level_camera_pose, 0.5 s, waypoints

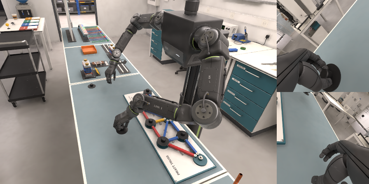R -178 657 1134, 2 100 -3, -44 -2 -90, 43, tips 12 11 104, 20 67 105, 5 67 106, -9 34 55, -18 33 50. L -68 657 651, -1 100 0, 99 1 14, 17, tips 13 -23 104, 20 -53 105, 6 -52 105, -8 -34 50, -18 -33 46. Base. Camera 737, 2 55 83, 100 -3 0
R456664533502600497456498410043t500500500i500500500m500500500r500500500l500500500 L483664413499600500599501514017t500500500i500500500m500500500r500500500l500500500 B500500500

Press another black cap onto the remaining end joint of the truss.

R426664541500600499422500437044 L517664401500600501599500513002t500482495i499509497m499509496r499499497l500499498 B501500499
